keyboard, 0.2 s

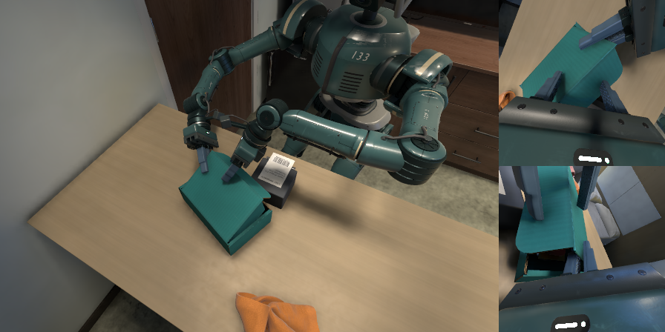R -131 607 430, 19 35 -92, -42 -81 -40, 8. L -59 587 419, -52 85 -12, 24 28 93, 72. Base. Camera 734, -1 81 59, 100 1 0

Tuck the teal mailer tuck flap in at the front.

R> d1 f1 w1 j1 x8 L> a5 f4 s3 k6 j7 x10
